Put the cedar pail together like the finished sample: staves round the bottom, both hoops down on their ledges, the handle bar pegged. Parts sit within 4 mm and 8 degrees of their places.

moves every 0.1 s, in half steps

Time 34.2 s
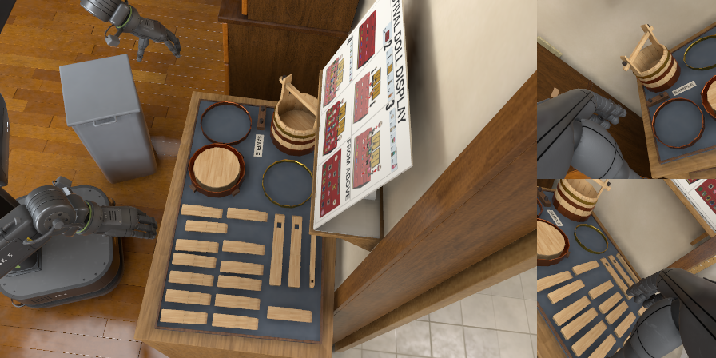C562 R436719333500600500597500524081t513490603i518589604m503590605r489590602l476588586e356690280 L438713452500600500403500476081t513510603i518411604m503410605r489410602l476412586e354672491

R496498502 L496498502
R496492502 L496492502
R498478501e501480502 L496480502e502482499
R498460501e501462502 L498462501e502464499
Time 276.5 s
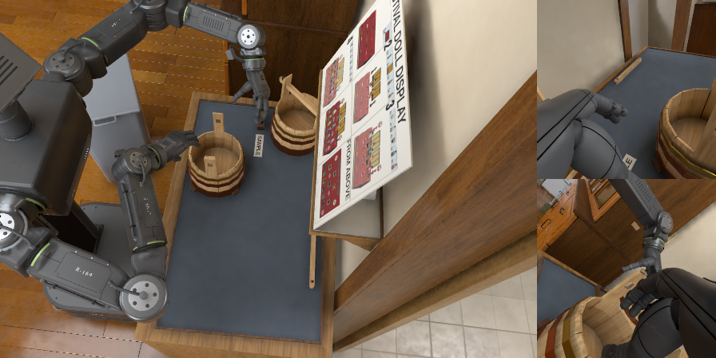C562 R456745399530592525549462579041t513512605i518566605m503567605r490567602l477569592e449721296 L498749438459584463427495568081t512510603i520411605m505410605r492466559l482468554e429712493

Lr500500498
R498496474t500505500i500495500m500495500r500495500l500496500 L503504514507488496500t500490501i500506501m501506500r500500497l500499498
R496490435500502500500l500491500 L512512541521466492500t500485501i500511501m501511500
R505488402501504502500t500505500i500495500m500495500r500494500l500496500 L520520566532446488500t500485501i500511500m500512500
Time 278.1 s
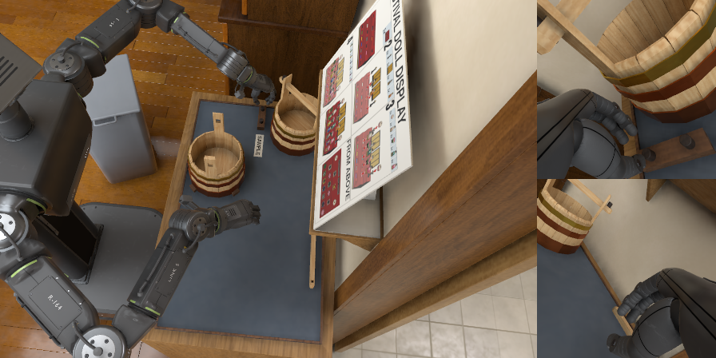C562 R500754355522596516586473543023t513522604i518557605m503558605r490558603l476560592e433720271 L510776466500600499403500477019t513476604i520444605m505444605r492466555l482467549e423713497

R615528429504538512500 Lt500501500i500501500m500500501r500500501l500500501
R615528429504538512500
R615526431502538513500
R615528431502538513500
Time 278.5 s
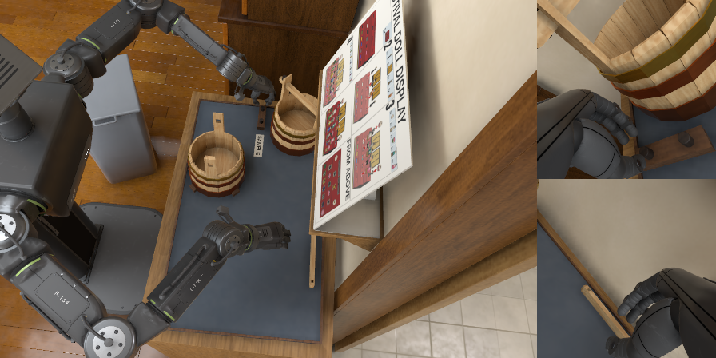C562 R519758343518597514595479523024t513521604i518557605m503558605r490558603l476560592e437722276 L510777466500600500403500476019t513476604i520445605m505444606r492466556l482467550e423713497

R615528431502540513500e546498564 Lt500501500m500500499
R601536438503534510500
R577546453502526508500
R555560466500520504500
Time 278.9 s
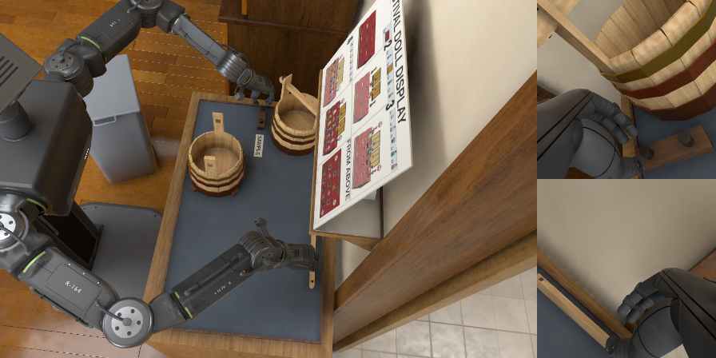C562 R537764332513598512599486504024t513521604i518557605m503558605r490558603l476560592e443722286 L510777466500600500403500476020t512477604i520445605m505444605r492466556l482467550e423712497

R543566474500516504500
R538568479501514502500
R537570479501512502500
R530558483501510502500
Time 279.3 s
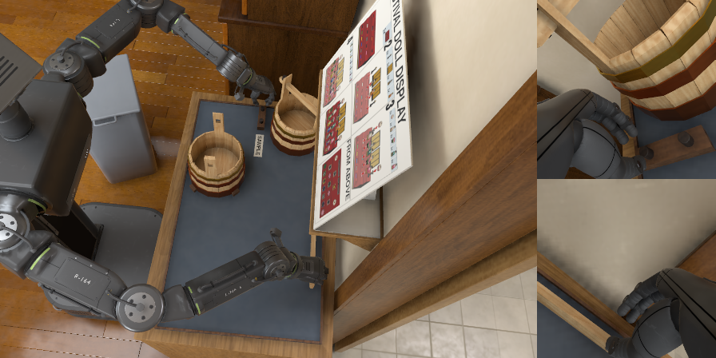C562 R544776328512599512599489495024t513521604i518557605m503558605r490558603l476560592e446727294 L510777466500600500403500476020t512477604i520445605m505444605r492466556l482467550e423712497

R518536491
hold
hold
hold
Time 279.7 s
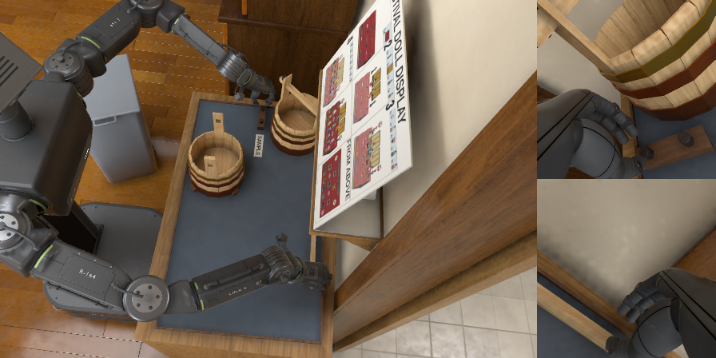C562 R547780327511599512599490492024t513521604i518557605m503558605r490558603l476560592e448729298 L510777466500600500403500476020t512477604i520445605m505444605r492466556l482467550e423712497

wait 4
R496498500
hold
hold
hold
R497510499
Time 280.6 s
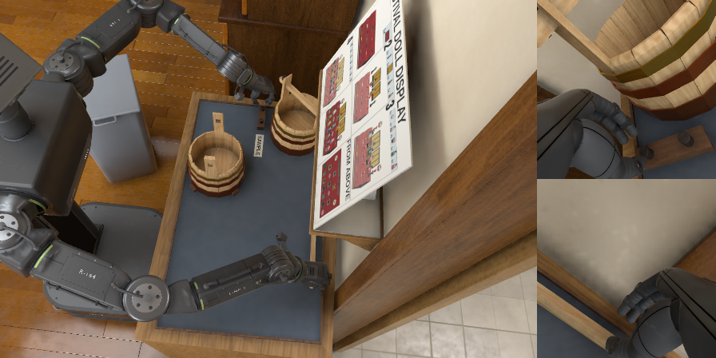C562 R546780327511599512599490492024t513521604i518557605m503558605r490558603l476560592e448729298 L510777466500600500403500476020t512477604i520445605m505444605r492466556l482467550e423712497

R499520498
R499520498
R497512499
hold
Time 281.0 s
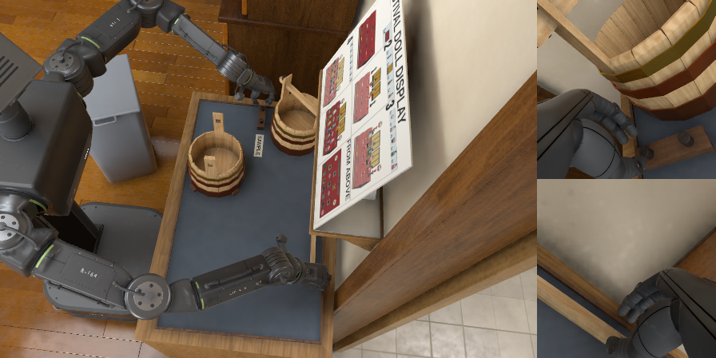C562 R547783327511599512599490492024t513521604i518557605m503558605r490558603l476560592e448730299 L510777466500600500403500476020t512477604i520445605m505444605r492466556l482467550e423712497

hold
hold
R497508499 L501512502
R497518499 L503528505
R497524499 L503536505
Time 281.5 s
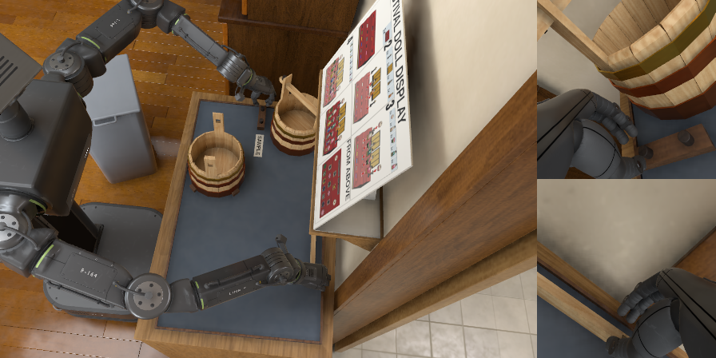C562 R547785327511599512599490492024t513521604i518557605m503558605r490558603l476560592e448731300 L510779467500600500403500476020t512477604i520445605m505444605r492466556l482467550e423713496

R497524499 L501534502
R497520499 L500526500500500500500
R496514497 L499516498
hold
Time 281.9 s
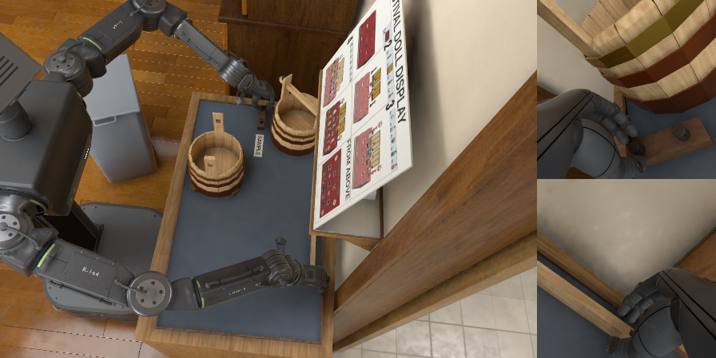C562 R547788327511599512599490492024t513521604i518557605m503558605r490558603l476560592e448733301 L511784467500600500403500476020t512477604i520445605m505444605r492466556l482467550e425715496

R496502497
hold
Rt500501500i500498500m500497500r500496500l501497500 L497498499t500498500i500502500m500502500
Rt500504500i500496500m500495500r500494500l501495500 Lt500496500i500504500m500504500
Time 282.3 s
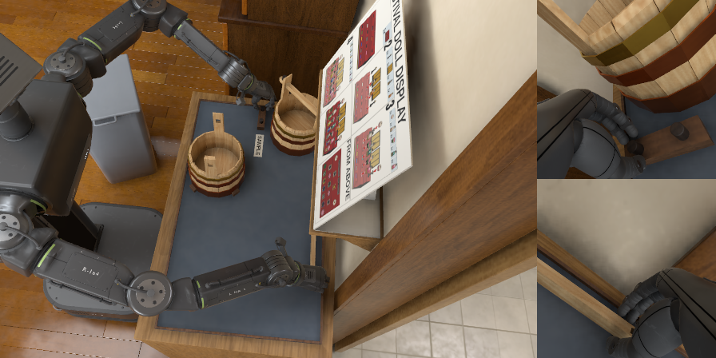C562 R547789327511599512599490492023t513521604i518556605m503556605r490556603l477559592e448733301 L511784467500600500403500476018t512476604i520446605m505445605r492466556l482467550e425715496

Ri500496500m500495500r500494500l500495500 Lt500496500m500504500
Rt500503500i500496500m500495500r500494500l500494500 Lt500496500i500504500m500504500
Rt500503500i500496500m500495500r500494500l500494500 Lt500496500m500503500
Rt500503500i500496500m500495500r500494499l500494500 Lt500497499r500500499l500500499
